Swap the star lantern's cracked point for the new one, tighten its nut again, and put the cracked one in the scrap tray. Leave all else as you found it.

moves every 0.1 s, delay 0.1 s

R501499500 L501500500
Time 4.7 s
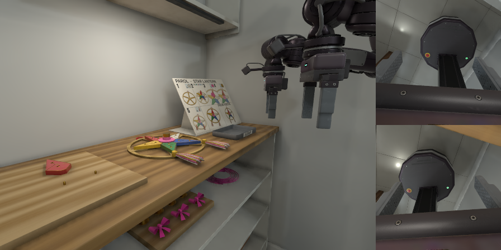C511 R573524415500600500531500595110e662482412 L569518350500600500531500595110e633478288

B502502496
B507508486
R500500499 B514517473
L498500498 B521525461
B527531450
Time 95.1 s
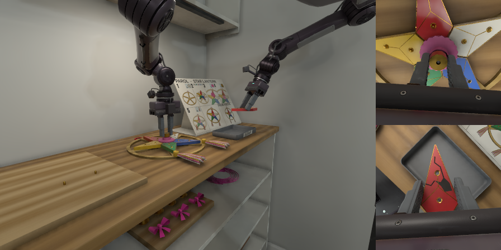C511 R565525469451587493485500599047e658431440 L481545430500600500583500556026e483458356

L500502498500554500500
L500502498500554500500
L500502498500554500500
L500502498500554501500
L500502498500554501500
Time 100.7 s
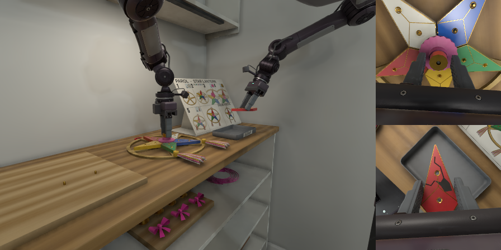C511 R565525469451587493485500599047e658431440 L481545430500600500556500417038e477448360

L500499498500446500500
L500499498500446500500
L501499499500446500500e506506500
L501499499501446500500
L500499498501446500500
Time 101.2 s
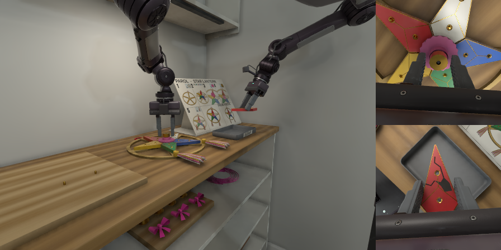C511 R565525469451587492485500599047e658431440 L481545430500600500600500507038e480454358

L499499498500446500500
L500500499500447499500
L501500498500446500500
L501499498500447500500
L500499499501455500500
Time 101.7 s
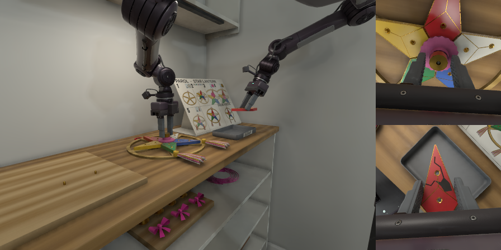C511 R565525469451587493485500599047e658431440 L481545430500600500544500590038e484460355

L499499498501466500500
L500499498500481500500
L500499498500494500500
hold
L500499498500500500462
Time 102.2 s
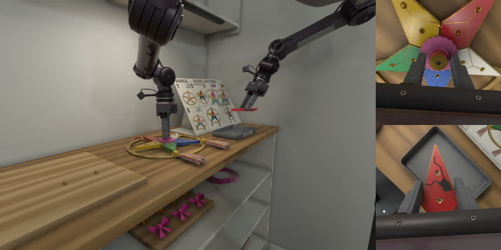C511 R565525469451587493485500599047e658431440 L481545430500600500502500600038e488463353

hold
L500499499
hold
hold
hold
hold
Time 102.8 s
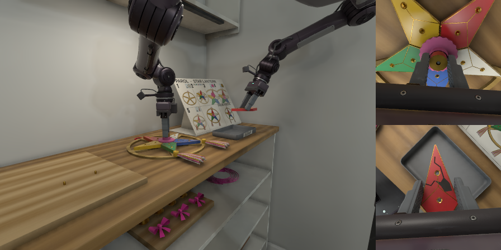C511 R565525469451587493485500599047e658431440 L481545430500600500503500600027e488463354

hold
L500500498500517500500e495493505
L500501498500535500500
L500501498500546500500
L500502498500551500500
L500502498500554500500
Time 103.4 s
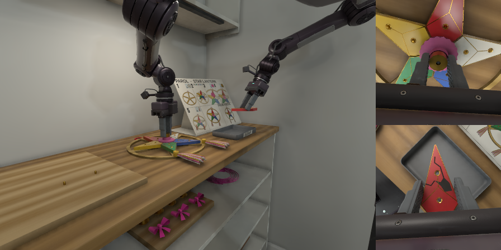C511 R565525469451587493485500599047e658431440 L481545430500600500555500584027e485460355

L500502498500554500500
L500502498500554500500
L500502498500555500500
L500502497500555500500
L500502497500554500500e495487508
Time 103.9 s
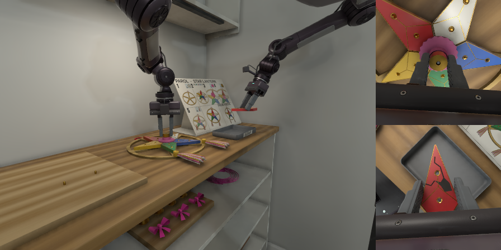C511 R565525469451587493485500599047e658431440 L481545430500600500600500495027e481454358

L500502497500554500500
L500502498500554500500
L500502498500555501500
L499502498500554501500
L499502498500554500500
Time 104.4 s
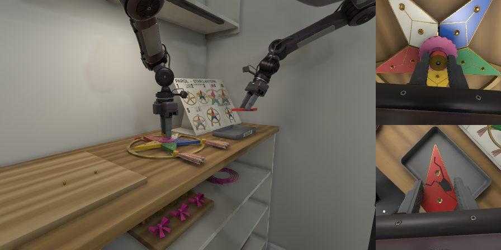C511 R565525469451587493485500599047e658431440 L481545430500600500546500411027e478448361

L499502498500555500500
L499502498500554500500
L499502498500554500500
L499502498500554500500
L499502498500555500500
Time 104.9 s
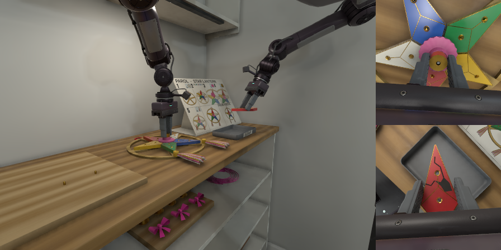C511 R566525469451587493485500599047e658431440 L481545430500600500446500416027e476443363

L499502499501555501500
L499502499501555501500
L500502499500554500500
L500502499500554500500
L500503499500555500500e505486510
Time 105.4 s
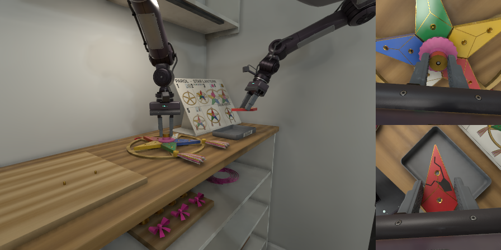C511 R565525469451587493485500599047e658431440 L481545430500600500400500504026e475436367

L500503499500555500500
L500503498500554500500
L500503498501553500500
L500503498501545500500
L500503498500535500500
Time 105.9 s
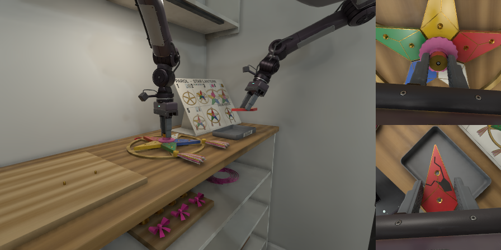C511 R566525469451587493485500599047e658431440 L481545430500600500457500590026e476427372

L500503498500520500500
L500503498500507500500
hold
hold
L500503498500509501500
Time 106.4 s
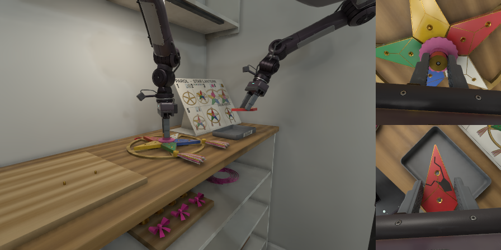C511 R565525469451587493485500599047e658431440 L481545430500600500474500596026e477426373

L500503498500517501500
L500502498500518500500
L500502498500515500500
L500502498500509500500
hold
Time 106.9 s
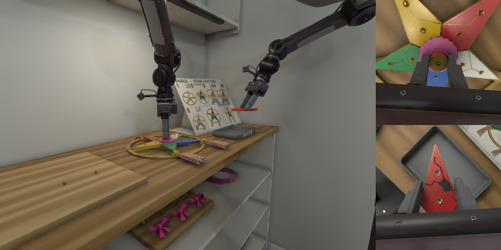C511 R565525469451587493485500599047e658431440 L481545430500600500498500600026e478424374

hold
L500502498500507500500
L500502498500513500500
L501502498500514500500
L501502498500512500500
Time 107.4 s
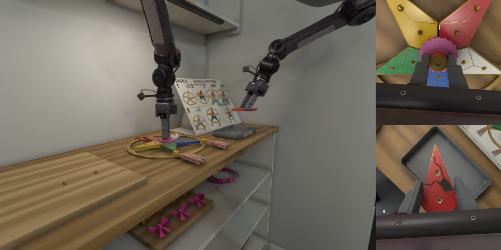C511 R565525469451587493485500599047e658431440 L481545430500600500510500599026e478423375

L501502498500507500500
hold
L501502498500502500500
hold
L501502498500502500512
L501500498
L501499498
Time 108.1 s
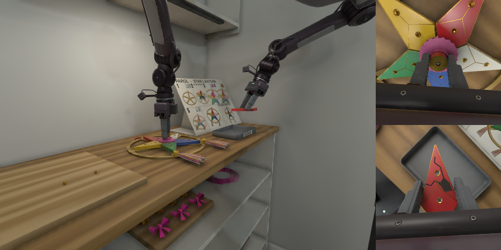C511 R565525469451587493485500599047e658431440 L481545430500600500518500598026e479422375

L500498498
R499500498
R493506496500499500500
R485515495 L501499498
R476524494500498500500
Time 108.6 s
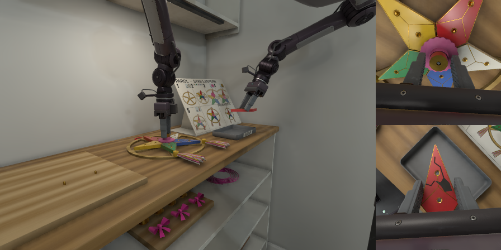C511 R564526469451587492484500599047e657433440 L481545430500600500519500598038e478422375

R472530493500497500500 L500498499
R476533493e471525504 L500490499
R484534495501499500500e475520502 L500480498
R493530497 L501470497
R499524498 L504465495
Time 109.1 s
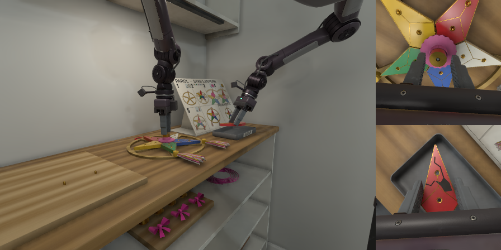C511 R552543466451586490480501598047e644445442 L481541430500600500519500598038e477418375

R501517498 L513466487
R500510498500500500519 L523471479
L527477476
R500500499 L526482477
L521487482
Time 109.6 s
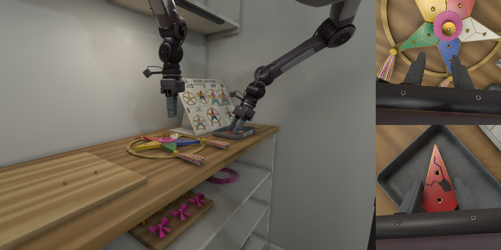C511 R551552466451586490480500598047e640450441 L490524423500600500519500598038e470404369

L514491487
L507496492
hold
hold
hold
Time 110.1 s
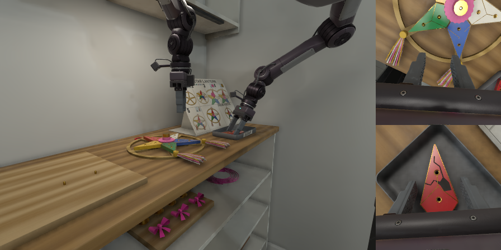C511 R551552466451586490480500598066e640450441 L496520417500600500519500598038e469401368

R500499498
R500494498
R500485498
R500476499
R500470498 L500499499
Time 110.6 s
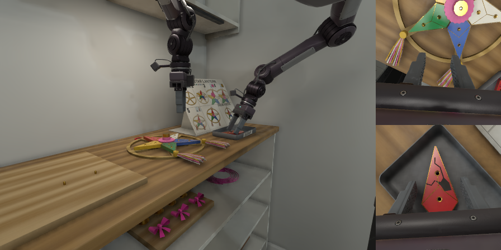C511 R551549466451587490480500598066e641448441 L496520417500600500519500598038e469401368

R503466496
R508464492
R514464487
R519467483
R518474484
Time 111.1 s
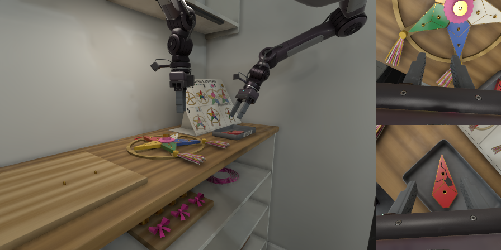C511 R555531463451587490480500598066e651439442 L496520417500600500519500598038e469401368

R512481488
R507489492
R502495496
hold
hold
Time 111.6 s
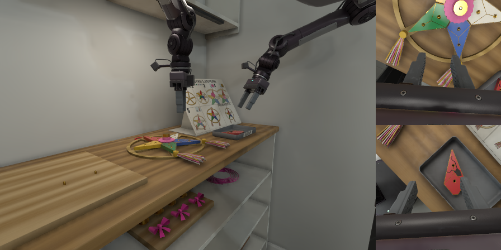C511 R561522458451587490480500598066e659431440 L496520417500600500519500598038e469401368

hold
hold
hold
hold
hold
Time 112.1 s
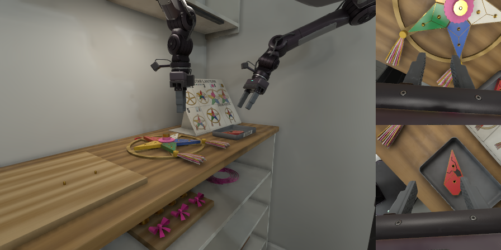C511 R561522458451586490480500598066e659431440 L496520417500600500519500598038e469401368

hold
hold
hold
hold
hold
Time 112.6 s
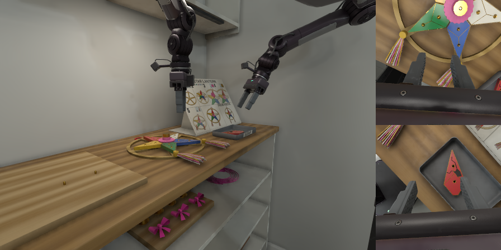C511 R561522458451586490480500598066e659431440 L496520417500600500519500598038e469401368

hold
hold
hold
hold
hold
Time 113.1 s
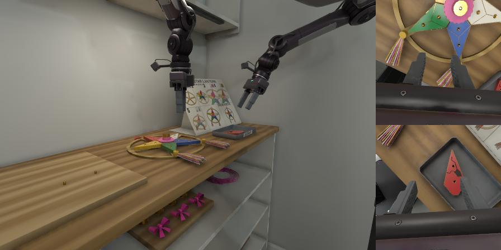C511 R561522458451586490480500598066e659431440 L496520417500600500519500598038e469401368

done
